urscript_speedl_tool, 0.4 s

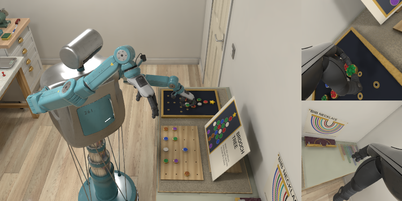R -36 766 851, 0 100 0, 61 0 -79, 96, tips 15 -12 123, 21 106 124, 4 106 125. L 220 1336 1476, 0 100 0, -100 0 3, 14, tips 17 -26 107, 18 -66 108, 6 -45 63. Base. Camera 1386, -2 65 76, 100 3 0

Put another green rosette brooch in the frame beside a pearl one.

speedl(in_tool([0.000, 0.000, 0.000, 0.00, 0.00, 0.00]), a=5) # right
rq_move(0) # right
set_thumb([0.000, 0.000, 0.000]) # right
set_index([0.000, 0.000, 0.000]) # right
set_middle([0.000, 0.000, 0.000]) # right
speedl(in_tool([0.004, 0.001, 0.038, 0.00, 0.00, 0.00]), a=5) # left
rq_move(255) # left
set_thumb([0.000, 0.000, 0.000]) # left
set_index([0.000, 0.000, 0.000]) # left
set_middle([0.000, 0.000, 0.000]) # left
set_base([0.000, 0.000, 0.000])
